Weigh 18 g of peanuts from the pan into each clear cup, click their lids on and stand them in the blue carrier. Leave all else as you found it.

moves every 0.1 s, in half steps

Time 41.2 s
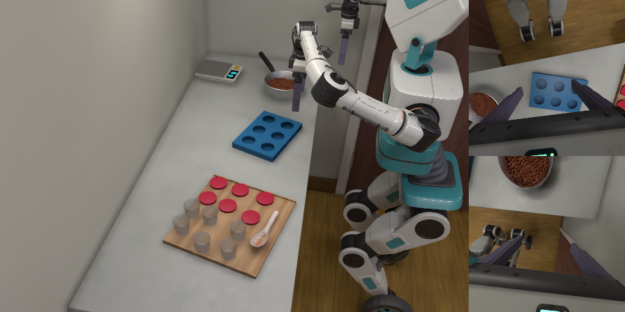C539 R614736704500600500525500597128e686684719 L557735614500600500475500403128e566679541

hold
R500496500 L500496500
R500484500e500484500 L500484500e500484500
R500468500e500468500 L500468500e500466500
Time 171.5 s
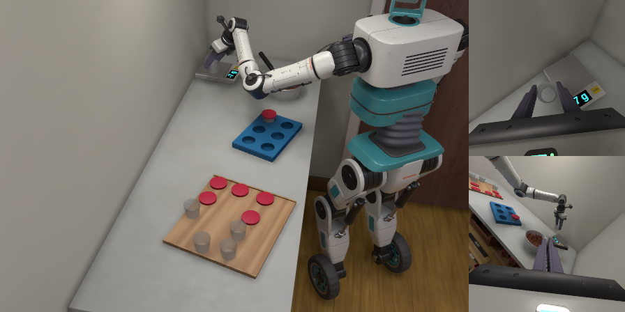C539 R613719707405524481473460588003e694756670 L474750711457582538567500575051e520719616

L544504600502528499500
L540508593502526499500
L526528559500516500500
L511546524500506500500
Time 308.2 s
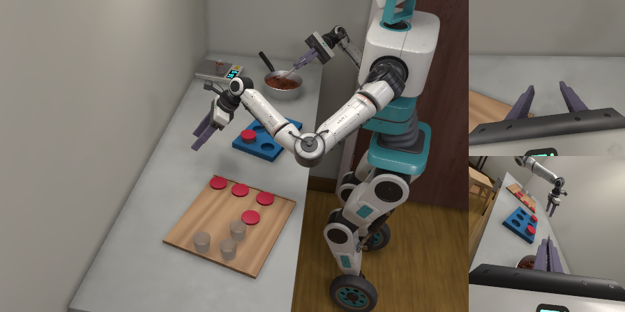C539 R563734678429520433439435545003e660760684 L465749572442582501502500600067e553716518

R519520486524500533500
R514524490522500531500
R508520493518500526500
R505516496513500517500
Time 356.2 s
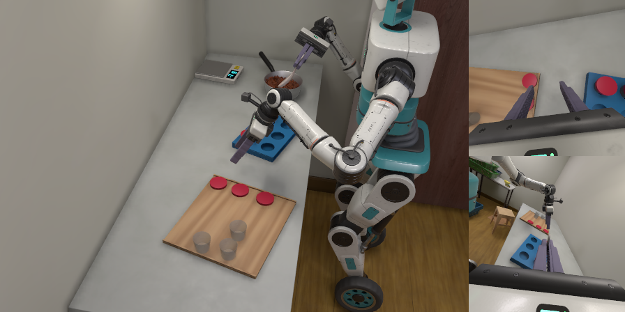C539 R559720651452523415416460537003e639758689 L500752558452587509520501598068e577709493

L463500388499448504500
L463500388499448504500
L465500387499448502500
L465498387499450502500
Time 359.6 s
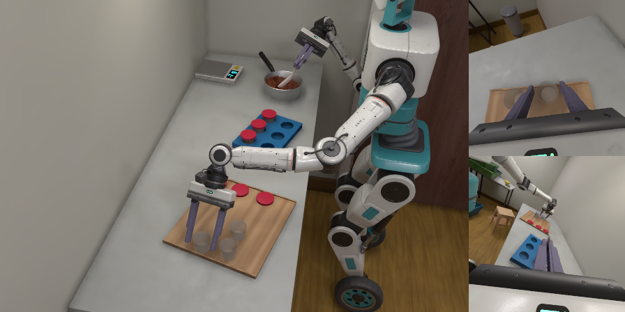C539 R559720651452523415416460537003e639758689 L474766471478582447408500539068e564709504

hold
hold
hold
hold
L500488500
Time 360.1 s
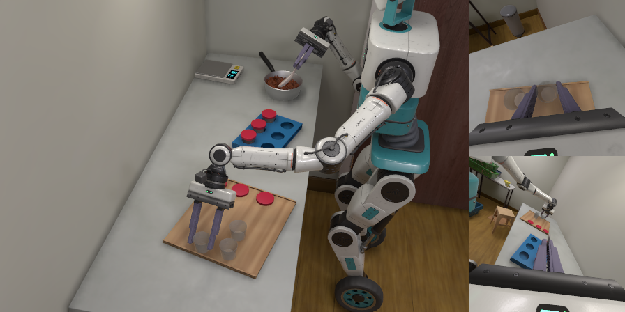C539 R559720651452523415416460537003e639758689 L474766471478582447408500539050e564709504

L500472500
L502448501
L507434508
L525436528500502500500
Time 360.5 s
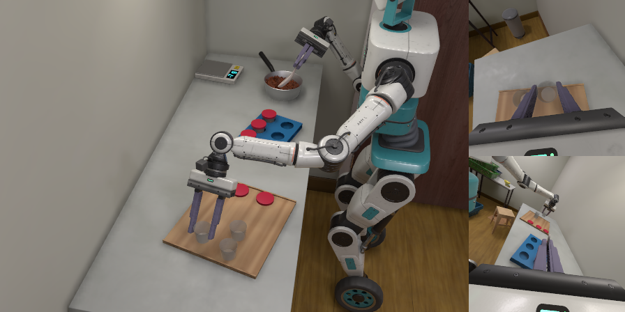C539 R559720651452523415416460537003e639758689 L475754473477582447408500539050e564706502

L543448548500504500500
L554472557500504500500
L554492557
L542502544501502498500
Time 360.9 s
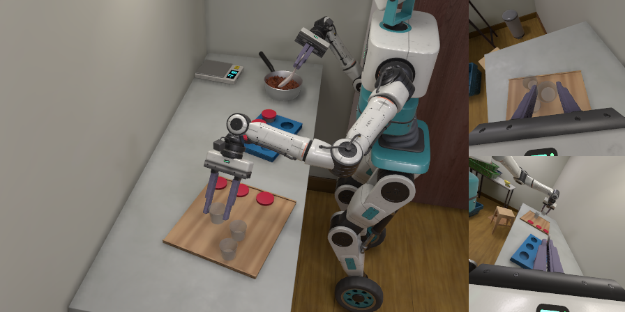C539 R559720651452523415416460537003e639758689 L485749483475581447409500542050e572704494

L527502528
L512502513
L503502503500500500500
hold
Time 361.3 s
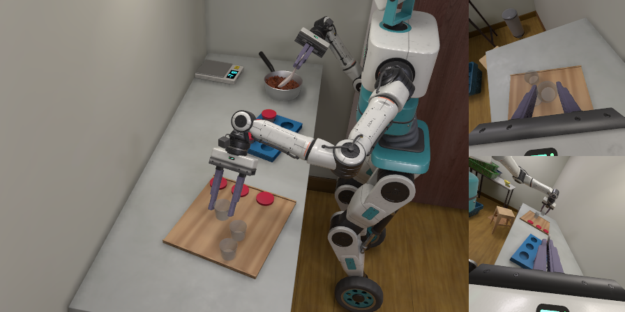C539 R559720651452523415416460537003e639758689 L489749487475582448410500543050e574703493

hold
L500500500 B500500499
B500500495
B500500486
B500500475
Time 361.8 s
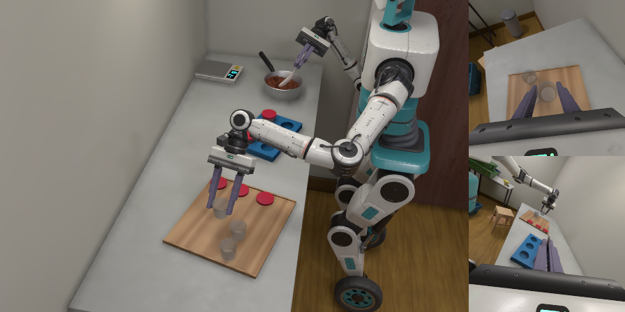C539 R559720653450523416417460538003e641758689 L486749490475582448410500544050e571703494

R501500502 L499500502 B500500465
B500500456
L499500502 B500500448
B500500440
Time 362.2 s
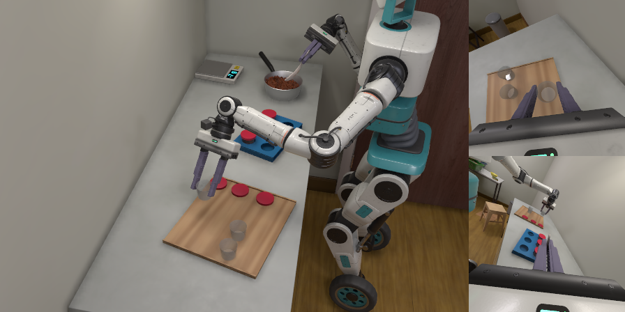C539 R565720662442523422421460547003e651758689 L474749508469582451416500554050e557704505

R501500502 B500500434
B500500429
L499498502 B500500426
B500500423
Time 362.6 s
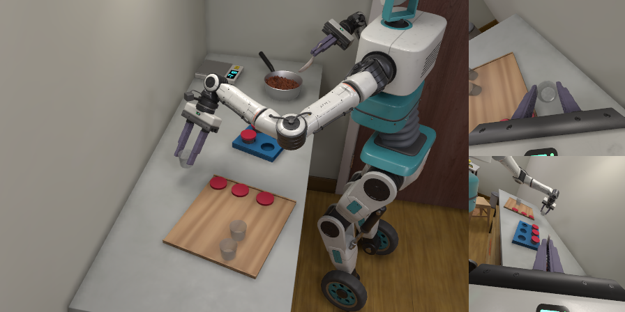C539 R578720678427523436433460562003e668758686 L457749546460582459429500570050e537704527

B500500421
B500500422
B500500424
B500500426
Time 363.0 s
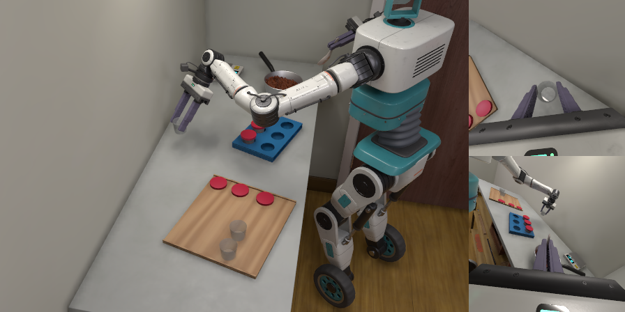C539 R599720694412523458452460578003e686758679 L448749599450582471450500586050e521704556

B500500430
B500500437
L499500498 B500500444
B500500451
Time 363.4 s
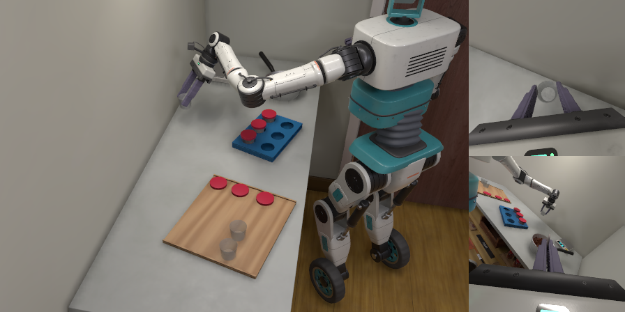C539 R617720701406523476468460586003e700758669 L450749639445582481468500595050e513704582

B500500459
L499500498 B500500468
R498500499 B500500478
L499500498 B500500489
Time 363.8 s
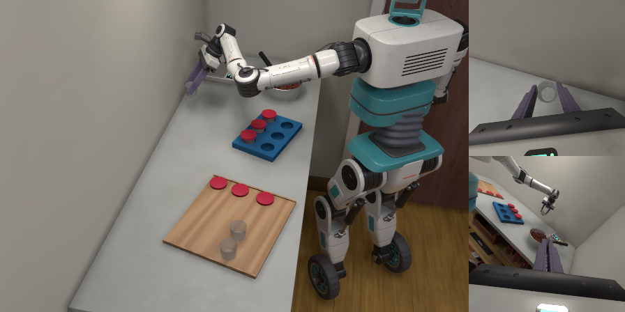C539 R626720704404523486477460589003e706758664 L454749659444582487478500597050e511704595

L499500496
hold
hold
hold
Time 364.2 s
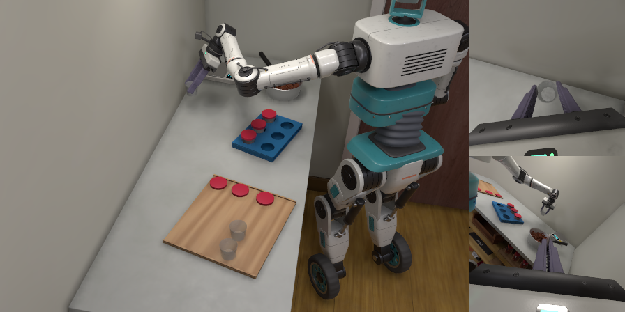C539 R627720704404523486478460589003e706758663 L454749659444582487478500598050e511703595

L503500510500504500500
L509500522500510500500
L516500541500520500500
L521502558500526500500
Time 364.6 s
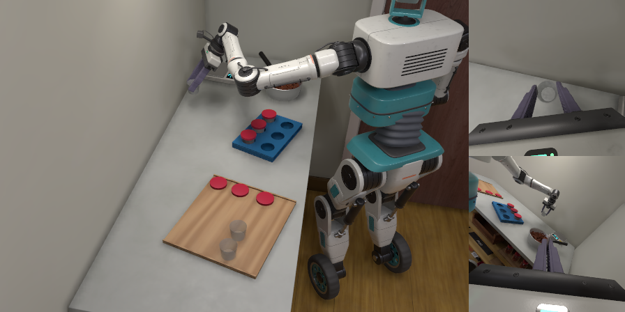C539 R627720704404523486478460589003e706758663 L455749662443582491484500599050e511704597

L527502571500532500500
L531502578500536500500
L532502580500536500500
L530500581502536499500
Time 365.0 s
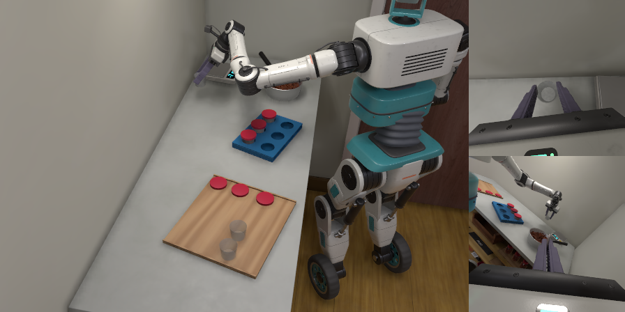C539 R627720704404523486478460589003e706758663 L462749681443582506512501599050e512707603

L531502578502536499500
L533502578500536500500
L531502578500536500500
L532500580500536500500
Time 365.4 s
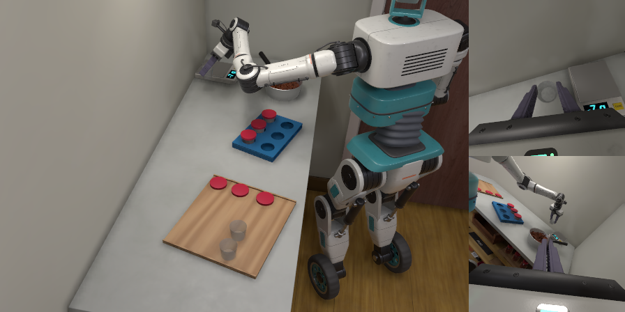C539 R627720704404523486478460589003e706758663 L469750698447582522539500592050e513709610

L533502578500538500500
L536502579502538499500
L535502577502536499500
L533500578502536499500
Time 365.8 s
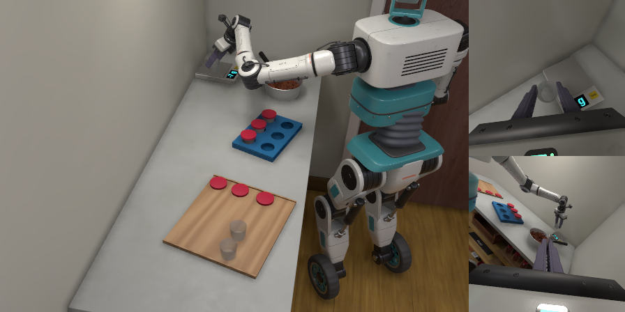C539 R627720704404523486478460589003e706758663 L476750713454582534560500580050e515710618

L533504576500534500500
L530510568500532500500
L521528544502522499500
L509546518
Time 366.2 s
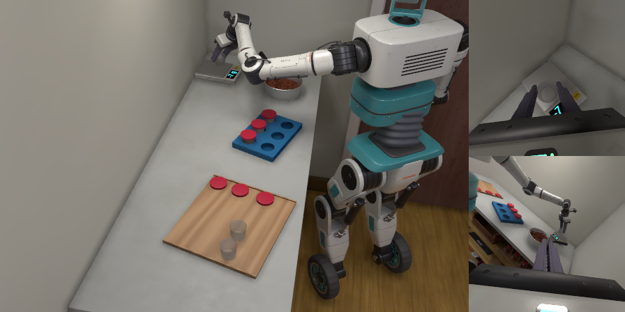C539 R627720704404523486478460589003e706758663 L482752729464582544578500563050e518710626

L503546503500502500500
L500530500
L499516498
hold
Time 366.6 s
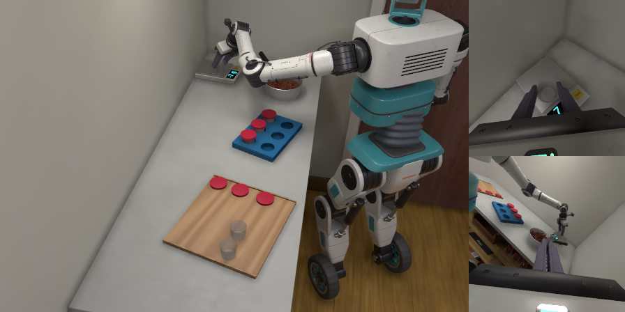C539 R627720704404523486478460589003e706758663 L483761730465582545579500561050e519713626

hold
hold
L500498500500500500517
hold
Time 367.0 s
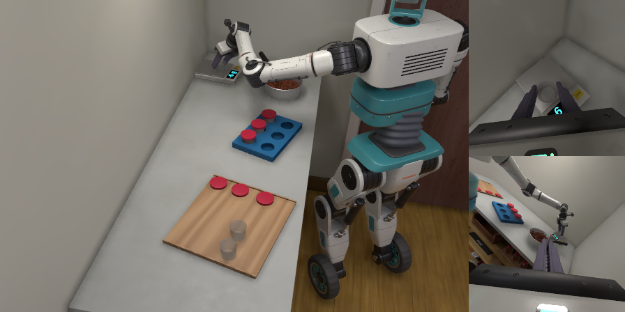C539 R627720704404523486478460589003e706758663 L483761730465582545579500561050e519713626

hold
hold
hold
hold
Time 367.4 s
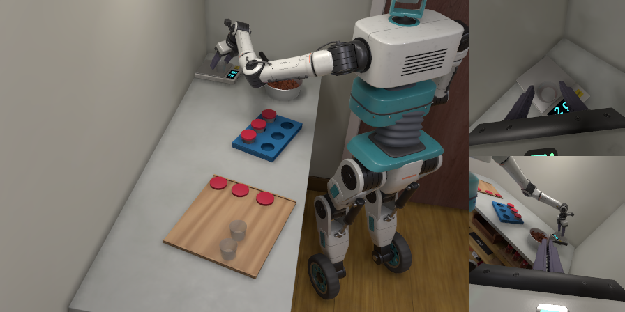C539 R627720704404523486478460589003e706758663 L483760730465582545579500561067e519713626

L500496500
L500486500
L501472496
L505458490
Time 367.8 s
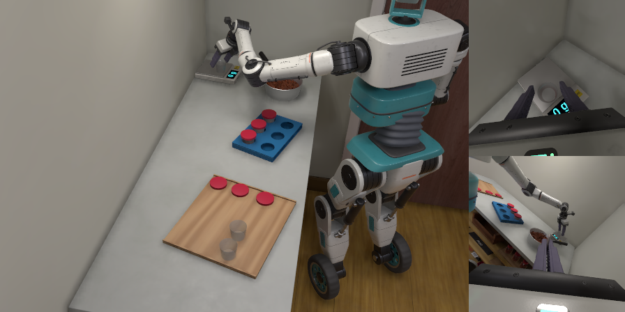C539 R627720704404523486478460589003e706758663 L483758730465582545579500561067e519712626

L515456473
L530464452500498500500
L536478437
L538490437
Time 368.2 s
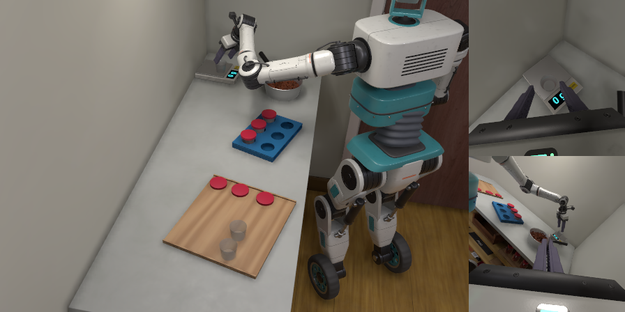C539 R627720704404523486478460589003e706758663 L489749720464582545579500562067e515710616

L530500447
L520502463
L511502480500498500500
hold
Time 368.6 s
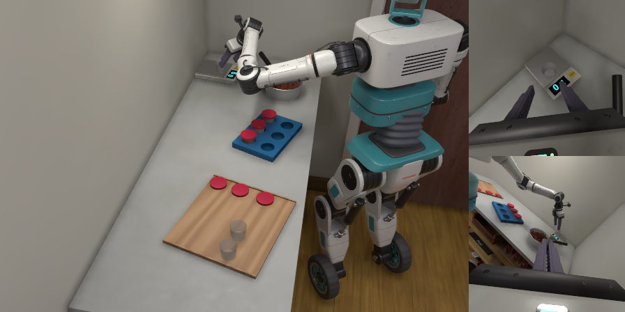C539 R627720704404523486478460589003e706758663 L493749712464582545579500562067e513709608

L502502499
hold
hold
B500500503
B500500510
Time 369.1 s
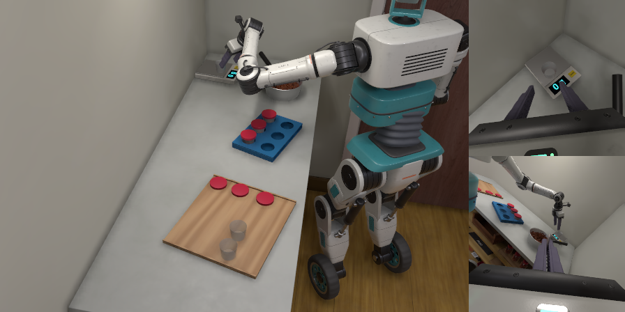C539 R626720704404523486477460589003e706758664 L493749711464582545578500563067e513709607

B500500521
L498500499 B500500533
R498500499 L497500497 B500500544
B500500553
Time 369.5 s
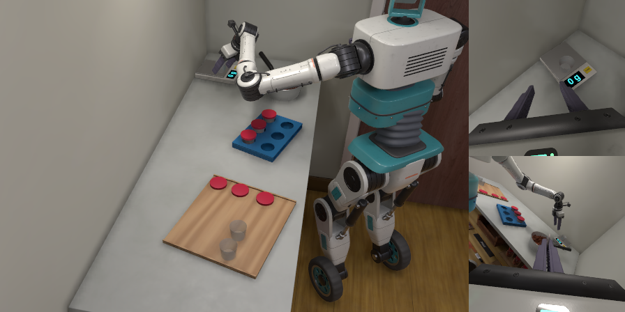C539 R619720702405523479471460587003e700758669 L486749699460582542573500568067e514709595

L499500498 B500500560
B500500567
B500500572
L499500498 B500500575
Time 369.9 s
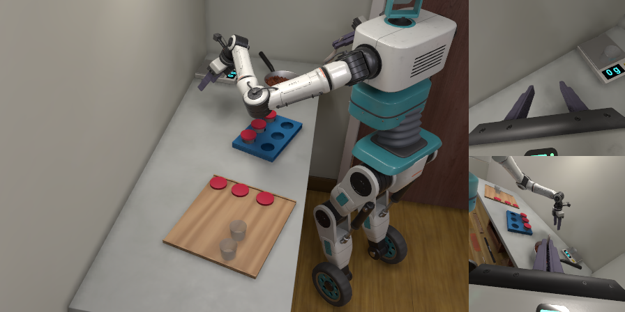C539 R602720695411523461455460580003e687758678 L471749667453582534559500581067e519709568

B500500577
R500500500 B500500577
B500500575
B500500571
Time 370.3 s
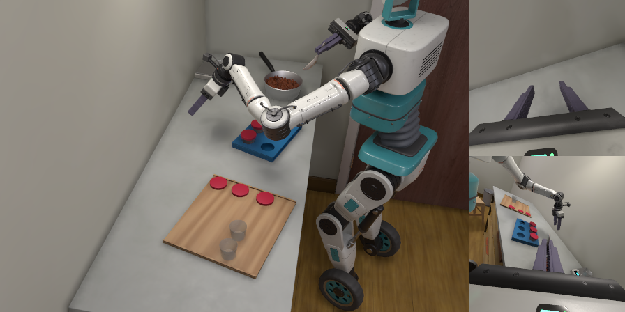C539 R582720682423523441437460567003e669758686 L463749624447582522538500592067e532709539

B500500566
B500500559
L501500502 B500500551
B500500542
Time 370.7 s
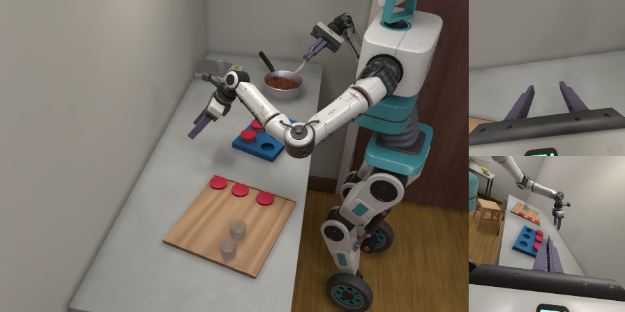C539 R568720667437523426424460552003e654758689 L463749584443582510518500598067e547709519

B500500532
L499500502 B500500520
R501500502 B500500509
R501500504 L499500504
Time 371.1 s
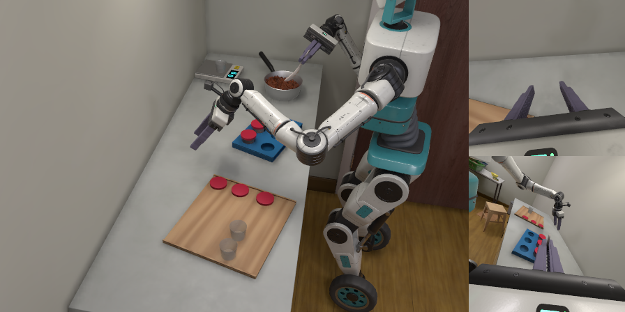C539 R564720661442523422421460547003e649758689 L465749572443582506511500599067e553709513

L501500502
hold
hold
R501500510500502500500
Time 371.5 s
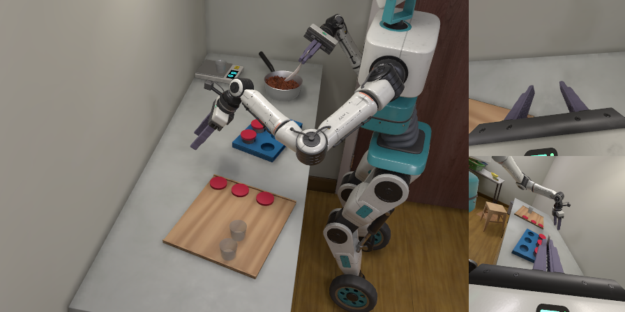C539 R565720662442523422421460547003e649758689 L465749573443582506511500599067e553709513

R503500524500506500500
R507500544500512500500
R506502555499514498500
R491520534493512490500
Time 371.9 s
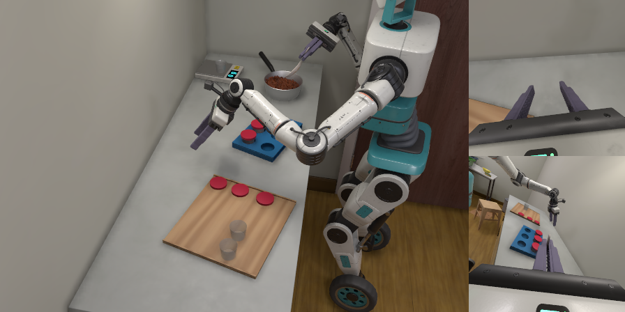C539 R566720670436524427425461553003e652758692 L465749573443582506511500599067e553709513

R476540505487508483500
R478554490489504484500e508508471
R486562489495502491500e515510466
R494562495e523508470
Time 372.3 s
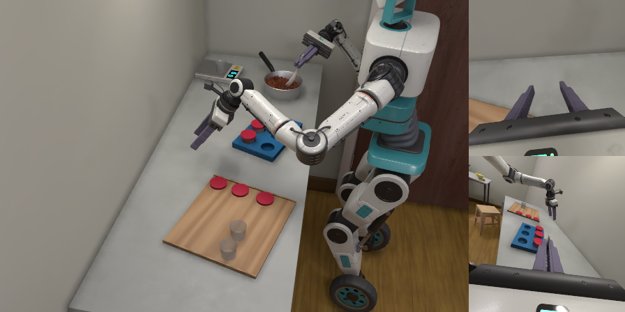C539 R562729670436525427423472558003e655759686 L465749573443582506511500599067e553709513

R498556501
R495544504502500501500
R490532507506500505500
R486520510509500510500
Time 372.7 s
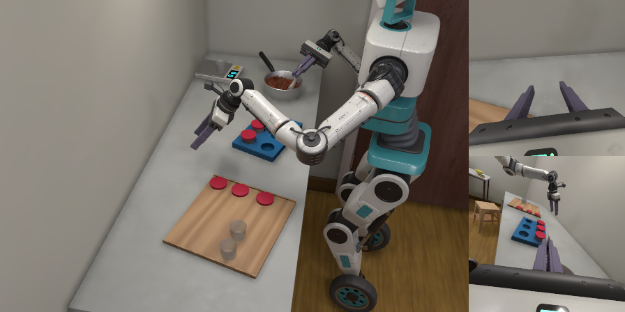C539 R560740670436525427424471558003e658760683 L465749573443582506511500599067e553709513

R484510511510500514500
R483508513511500516500
R482508516513502515500
R480506516510502514500
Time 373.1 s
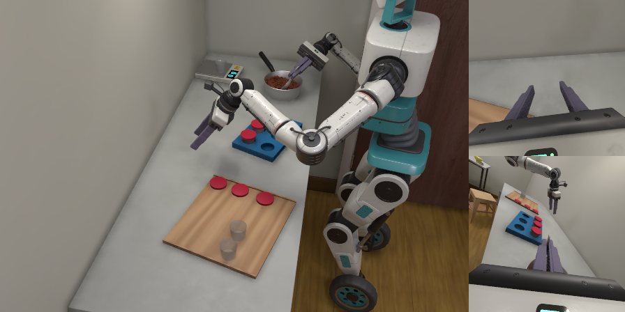C539 R557743673433524429427459555003e658760683 L465749573443582506511500599067e553709513

R479506514510500514500
R486508510511500516500
R495510504513500517500
R508516493516500520500e519504472
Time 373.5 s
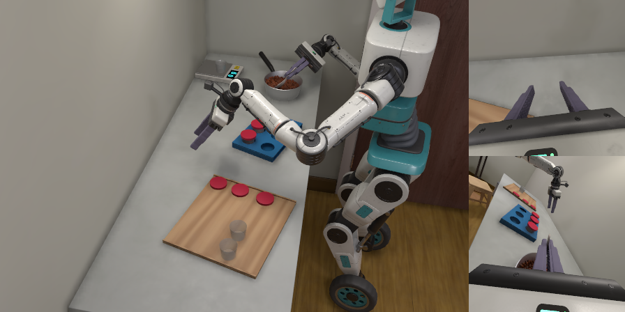C539 R554745676430522432433445550003e657760683 L465749573443582506511500599067e553709513

R517518487519500524500
R517508487517500522500
R514490490513500517500
R509468495507500508500
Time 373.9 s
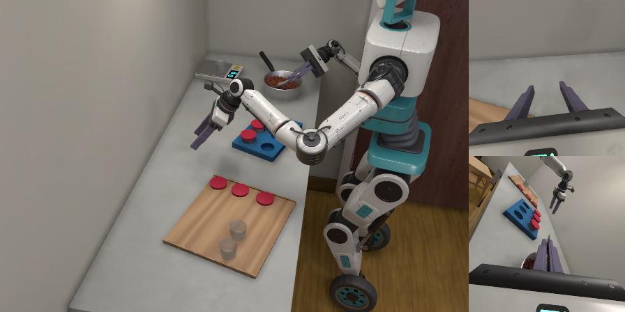C539 R557747673427519434443430543003e663761677 L465749573443582506511500599067e553709513

R505454496504500505500
R511466495508500512500
R519490492515500523500
R527512492524498533500e538500458
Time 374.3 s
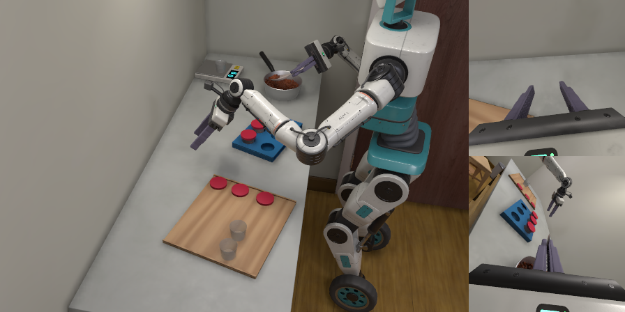C539 R560740672425516436451421537003e665761676 L465749573443582506511500599067e553709513

R529528492530498539500e541498448
R526534495531500543500
R518534499530500539500
R513528500526500532500
